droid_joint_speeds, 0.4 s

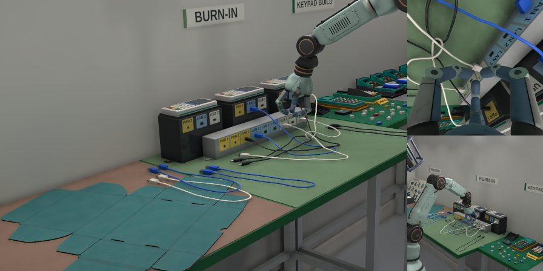R joints -9 16 93 -6 41 11, 565 80 883, 31 1 -95, 95 3 31, 18, tips 0 -15 133, 16 10 134, -15 10 134. Torso joints 110. Base. Camera -528 1545 1338, 69 -67 -27, -70 -71 -6

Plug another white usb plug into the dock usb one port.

[-0.39, -0.02, -0.18, -0.16, 0.21, 0.21, 0.88, 0.000, 0.000, 0.000, -0.002, -0.002, -0.002, 0.000, 0.000, 0.000, 0.000, 0.000, 0.000, 0.000]
